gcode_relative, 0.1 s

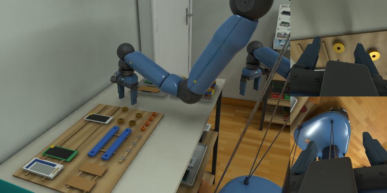R 243 -261 -9, 0 0 -100, -26 -97 0, 94. L 567 296 60, 8 1 -100, -100 -4 -8, 71. Base. Camera -242 944 567, 66 -62 -44, -70 -71 -6

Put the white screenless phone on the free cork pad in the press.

T2 G91 G1 X-9.1 Y28.7 Z-0.4 A-0.2 B-0.4 C7.1 S70.6
